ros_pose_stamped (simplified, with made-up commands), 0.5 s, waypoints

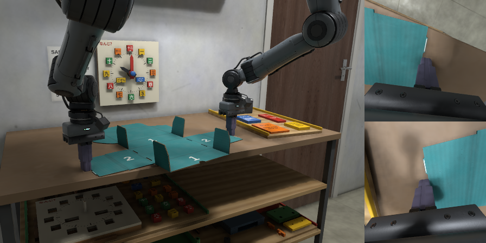R 303 -278 12, 0 0 -100, -6 100 0, 0. L 267 297 12, 0 1 -100, -7 100 1, 0. Base. Camera -490 515 314, 79 -56 -23, -58 -82 1
right_pose: {position: {x: 0.3033, y: -0.2784, z: 0.0120}, orientation: {x: 0.029, y: -1.000, z: 0.001, w: 0.000}}
right_gripper: {position: 0.0000}
left_pose: {position: {x: 0.2672, y: 0.2966, z: 0.0120}, orientation: {x: 0.035, y: -0.999, z: -0.003, w: 0.001}}
left_gripper: {position: 0.0000}
base: {forward: 0.0000, left: 0.0000, turn_left: 0.000}

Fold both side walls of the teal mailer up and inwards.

right_pose: {position: {x: 0.3014, y: -0.2694, z: 0.0408}, orientation: {x: 0.026, y: -1.000, z: -0.003, w: 0.001}}
right_gripper: {position: 0.0012}
left_pose: {position: {x: 0.2675, y: 0.2861, z: 0.0408}, orientation: {x: 0.034, y: -0.999, z: 0.001, w: 0.001}}
left_gripper: {position: 0.0001}
base: {forward: 0.0003, left: 0.0002, turn_left: 0.000}
